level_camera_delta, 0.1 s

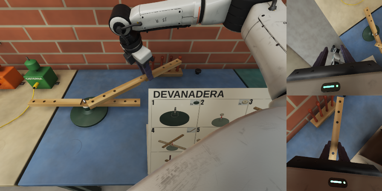R 20 366 450, 31 92 22, 59 0 -81, 29. L -443 163 17, 0 100 0, 45 0 89, 54. Base. Head -31 48. Camera 507, 0 74 67, 100 0 0

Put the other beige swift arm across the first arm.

R454498489500479501471 L500500500500500500500 B500500500
